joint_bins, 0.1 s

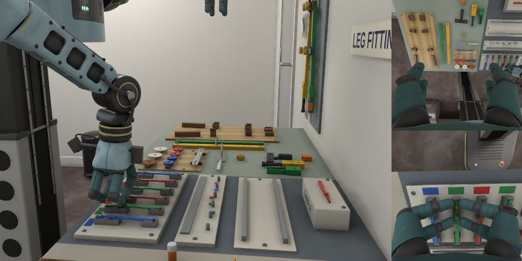R joints 56 78 -106 122 58 -57 -35, 267 -311 14, -9 1 -100, 2 100 0, 8, tips 19 -12 109, 19 12 109, -19 12 109, -19 -12 109. L joints 114 39 -92 102 -69 99 -25, 434 125 409, 0 0 -100, 0 -100 0, 112, tips 19 66 131, 19 -66 131, -19 -66 131, -19 66 131. Torso joints 800. Base. Camera 515 -957 316, -13 97 -23, 99 13 -1

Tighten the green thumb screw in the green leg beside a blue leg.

130 128 125 128 124 128 85 18 128 128 128 128 128 128 128 128 128 128 128 128 128 128 128 128 128 128 128 255 128 128 128 128 128 128 128 128 128 128 128 128 128 128 128 128
